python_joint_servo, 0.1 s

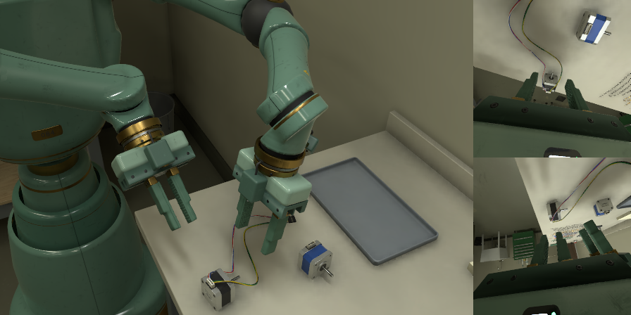R joints 108 -11 -115 82 -153 78 -99, 564 136 119, 75 13 -65, -17 99 0, 17. L joints 89 35 -78 64 122 -101 -21, 620 232 97, 5 -25 -97, 99 17 0, 54. Torso joints 302. Camera 1064 -27 661, -69 35 -63, 45 89 1
right.servo_j([1.890, -0.198, -2.006, 1.439, -2.669, 1.363, -1.730])
right.gripper.move(0.017)
left.servo_j([1.551, 0.605, -1.353, 1.125, 2.129, -1.754, -0.366])
left.gripper.move(0.054)
torso.move(0.302)

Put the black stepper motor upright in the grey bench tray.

left.servo_j([1.516, 0.545, -1.353, 1.069, 2.082, -1.708, -0.391])
left.gripper.move(0.028)
